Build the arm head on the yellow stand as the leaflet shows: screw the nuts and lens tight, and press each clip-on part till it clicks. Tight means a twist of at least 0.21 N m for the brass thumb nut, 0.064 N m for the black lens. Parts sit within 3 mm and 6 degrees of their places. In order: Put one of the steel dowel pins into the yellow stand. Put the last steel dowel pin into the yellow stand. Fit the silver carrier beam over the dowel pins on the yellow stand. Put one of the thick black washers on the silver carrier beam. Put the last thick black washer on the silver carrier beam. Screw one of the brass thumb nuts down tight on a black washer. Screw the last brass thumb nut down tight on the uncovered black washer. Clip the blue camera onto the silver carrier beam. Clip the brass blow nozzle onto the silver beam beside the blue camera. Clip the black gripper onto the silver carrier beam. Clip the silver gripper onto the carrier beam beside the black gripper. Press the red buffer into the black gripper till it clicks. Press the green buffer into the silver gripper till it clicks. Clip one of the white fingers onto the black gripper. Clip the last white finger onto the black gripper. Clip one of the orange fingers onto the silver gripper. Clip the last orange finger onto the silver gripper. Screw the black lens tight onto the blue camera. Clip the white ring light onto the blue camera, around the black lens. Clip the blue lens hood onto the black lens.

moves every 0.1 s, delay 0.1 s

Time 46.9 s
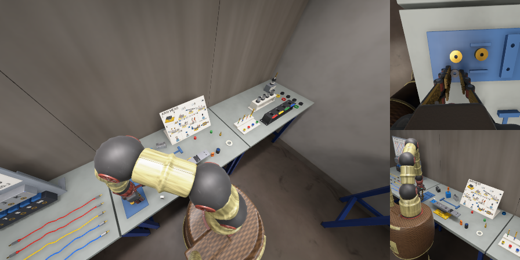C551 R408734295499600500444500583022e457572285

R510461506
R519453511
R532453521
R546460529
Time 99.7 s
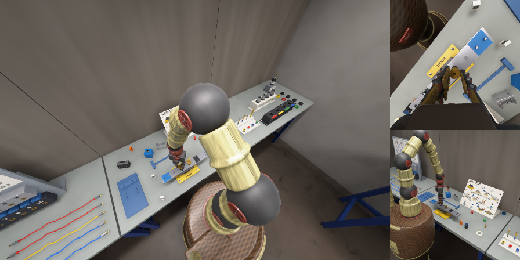C551 R472709339500600501402499520028e504548300

R501499500
R501501501
R501502502
R501503501
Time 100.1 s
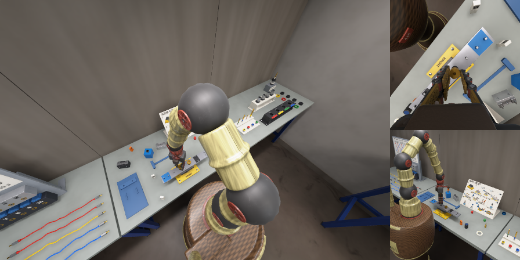C551 R472709339500600500402500520028e504548301

R501503500
R501503499
R501503499
R502503499
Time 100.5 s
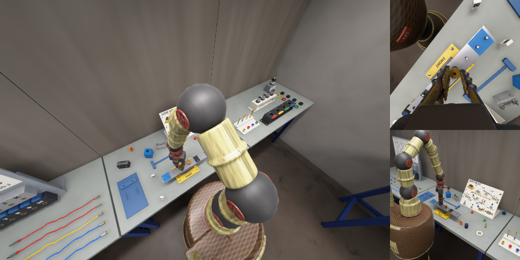C551 R472712339500600500402500520028e502549302

R502503500
hold
hold
R502501499499512500500
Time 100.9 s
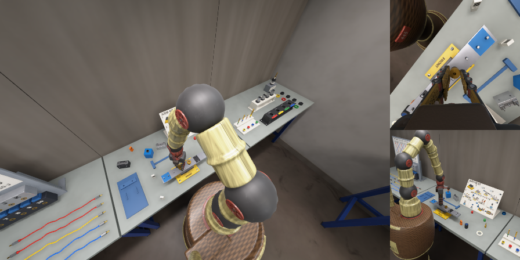C551 R472712340500600500402499520028e502550303

R502501499499526500500
R502501499500541500500
R502502499500551499500
R502502499500557499500
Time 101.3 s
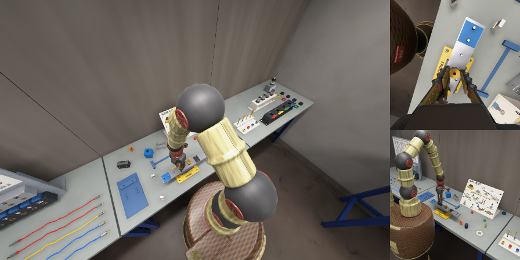C551 R472712340500600500426500567028e502550303

R502501499500559500500
R502501499500559500500
R502501499500559500500
R502501498500559500500
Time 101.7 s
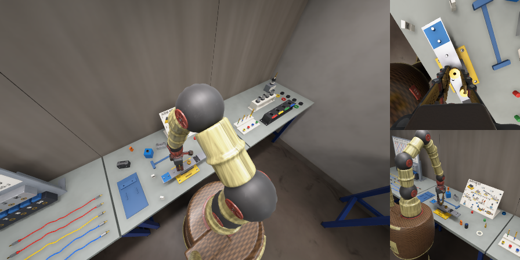C551 R472712340500600500491500600028e502550303

R501501498500559500500
R501501498500559500500
R501501498500559500500
R501501498500559500500
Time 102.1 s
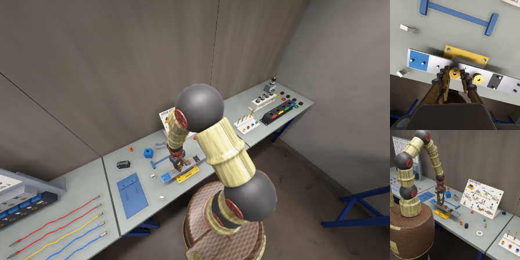C551 R472712340500600500569500572028e501550303

R501501499500558500500
R501501499500558500500
R501501499500559500500
R500501499500559500500
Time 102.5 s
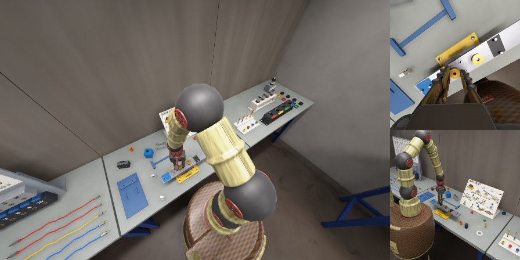C551 R472712340500600500599500485028e501550304

R500501499500559500500
R500501499500559500500
R500501499501559500500
R500501499501559500500
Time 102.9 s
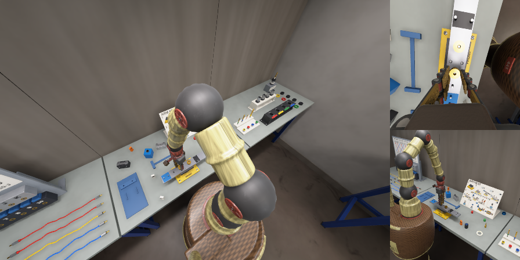C551 R472712340500600500554500416028e501550304

R500501500500559500500
R501501500500559500500
R501501500500557500500
R501501500501547500500
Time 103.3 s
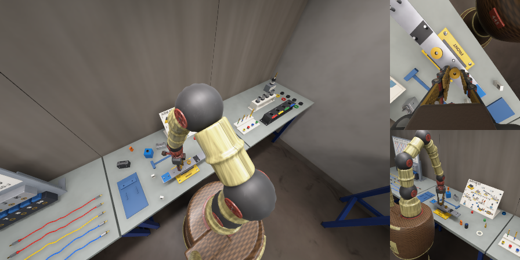C551 R472712340500600500483500401028e501550304

R501501500501535500510
R501501500500522500509
R501501500500510500500
R501501500500494500500
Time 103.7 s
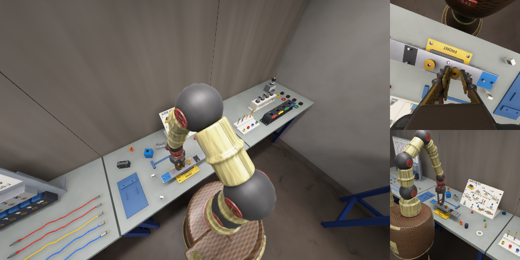C551 R472713340500600499442500419028e501550304

R501501500500478501500
R502499499500462501500
R503498499500450501500
R502498499500444500500
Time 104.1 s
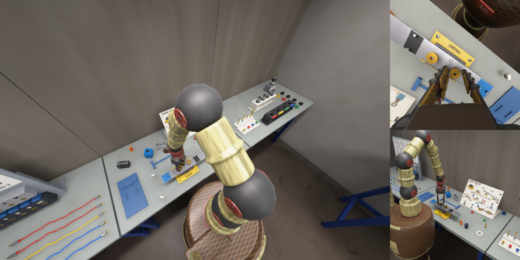C551 R472713339500600500488500401037e502550304

R501498500500443500500
R501498500500443501500
R501499500500444501500
R502499500500444501500
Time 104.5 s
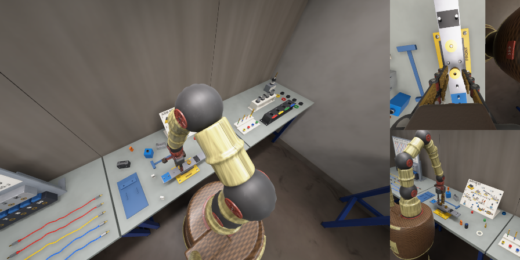C551 R472713339500600500565500424037e502550304

R502499499500444500500
R501498499500444500500
R501498499500443500500
R501498500499443500500
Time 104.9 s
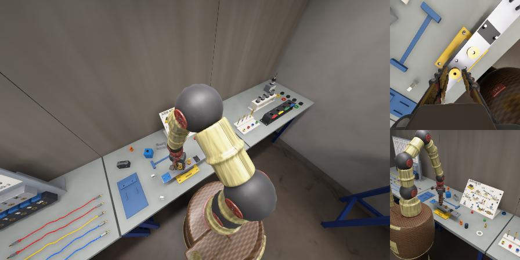C551 R472713339500600500600500497037e501550304

R502499500499444500500
R501499501500444501500
R501499500500443501500
R502498499500443501500
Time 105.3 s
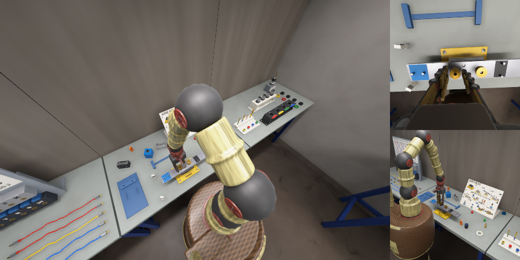C551 R472713339500600500570500571037e501550304

R502498499500444500500
R501499500500444500500
R501499500500443500500
R501499500500444501500
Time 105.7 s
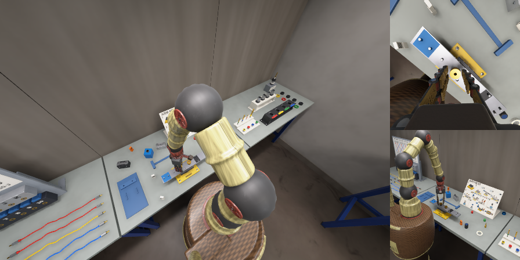C551 R472713339500600500495500600037e501550304

R501498500500444501500
R502498500500444501500
R502498500500443500500
R501499499500443500500
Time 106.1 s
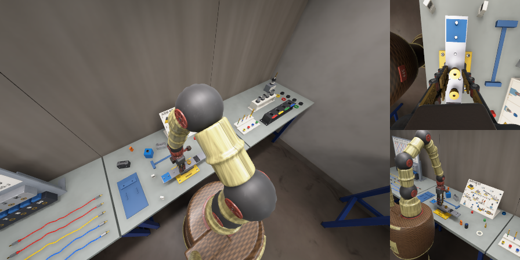C551 R472713339500600500423500564037e502550304

R501499499500443500500
R501499500500444501500
R501499500500446501500
R502498500500455500500
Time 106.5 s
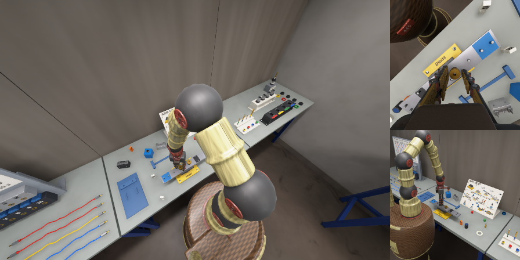C551 R472713339500600500400500497037e502550304

R502498499500467500487
R501498499500483500500
R501499500500494500500
hold
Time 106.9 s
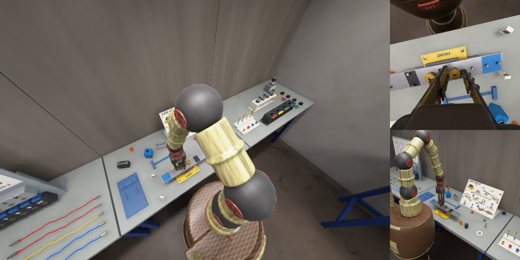C551 R472713339500600500409500458033e501550304

hold
hold
hold
R501499499500500501495
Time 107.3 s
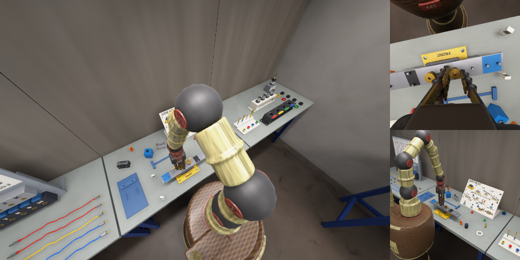C551 R472713339500600500409500458028e501550304

hold
hold
hold
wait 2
R501499500500513500500
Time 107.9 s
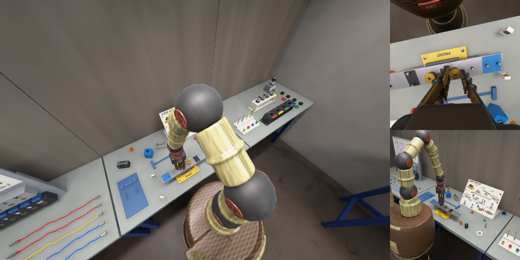C551 R472713339500600500409500458028e501550304

R501499500500527500500
R501499500500542500500
R501499500500553500500
R501499500500559500500
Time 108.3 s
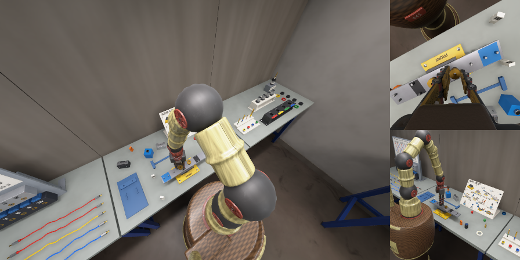C551 R472713340500600500400500492027e501550304

R501499500500560500500
R501499499500561500500
R501499499500561499500
R501499499500560499500
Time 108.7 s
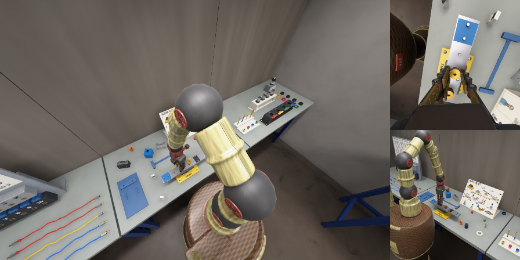C551 R472713340499600500430500571027e501550304

R501499499500560500500
R502499499500560501500
R502499499500561500500
R502499499500561500500
